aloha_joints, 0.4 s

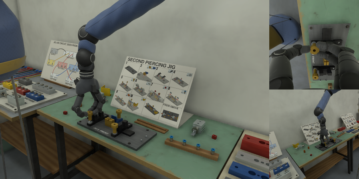R joints 88 33 -127 123 -58 -22 -160, 512 -165 65, 0 -2 -100, 90 -44 1, 16, tips 0 -22 158, 15 15 160, -15 18 160. Torso joints 886. Base. Camera -317 -604 521, 91 25 -34, 27 -96 2
[1.529, 0.583, -2.225, 2.146, -1.018, -0.384, -2.785, 0.10, 0.000, -0.022, 0.158, 0.015, 0.015, 0.160, -0.015, 0.018, 0.160, 0.886, 0.000, 0.000, 0.000]

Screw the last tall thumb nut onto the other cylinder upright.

[1.521, 0.583, -2.227, 2.138, -1.013, -0.389, -2.793, 0.01, 0.000, -0.016, 0.156, 0.015, 0.010, 0.158, -0.015, 0.011, 0.156, 0.886, 0.000, 0.000, 0.000]
